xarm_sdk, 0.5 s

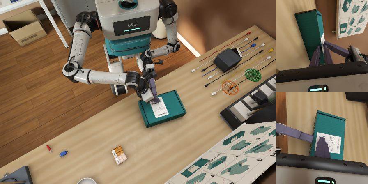R 520 44 88, 14 48 -87, 98 6 19, 0. L 470 45 74, 99 -8 -12, 12 1 99, 14. Base. Camera 844 -153 929, -43 11 -90, 26 97 0
right.set_servo_cartesian([520.1, 43.7, 88.2, 167.6, -27.6, 99.2])
right.set_gripper_position(0)
left.set_servo_cartesian([470.0, 45.2, 73.9, 97.0, 1.2, 85.3])
left.set_gripper_position(92)
base.move(0.0, 0.0, 0.0)

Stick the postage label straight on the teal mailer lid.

right.set_servo_cartesian([522.3, 3.9, 144.3, 168.8, -27.4, 98.6])
right.set_gripper_position(199)
left.set_servo_cartesian([455.9, 86.8, 121.7, 97.2, 1.2, 85.2])
left.set_gripper_position(201)
base.move(-0.1, 0.0, 0.0)
